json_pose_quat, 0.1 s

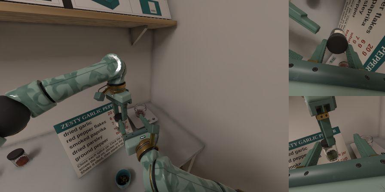R 499 3 219, 94 32 7, 33 -95 -1, 77. L 548 52 212, 0 1 -100, 74 67 0, 46. Base. Camera 170 -11 507, 87 -10 -48, -12 -99 0
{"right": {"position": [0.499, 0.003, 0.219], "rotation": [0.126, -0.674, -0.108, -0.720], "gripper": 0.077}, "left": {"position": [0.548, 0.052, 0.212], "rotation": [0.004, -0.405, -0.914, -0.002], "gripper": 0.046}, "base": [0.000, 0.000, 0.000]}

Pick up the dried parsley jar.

{"right": {"position": [0.499, 0.022, 0.196], "rotation": [0.109, -0.729, -0.105, -0.667]}, "left": {"position": [0.549, 0.051, 0.213], "rotation": [0.000, -0.404, -0.915, -0.003], "gripper": 0.036}}
